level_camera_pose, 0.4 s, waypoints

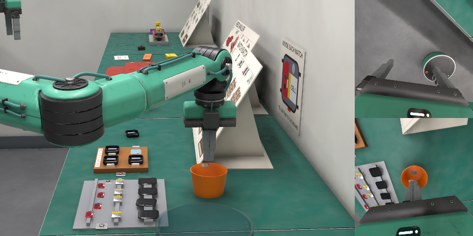R 71 446 1160, 0 100 1, 100 0 6, 0. L -577 296 1951, 0 100 0, 47 0 -88, 110. Base. Camera 537, 0 30 96, 100 0 0
R518611540500600501600500506000 L356574738500600500547500412110 B500500500

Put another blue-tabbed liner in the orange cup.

R518614540500600501600500506000
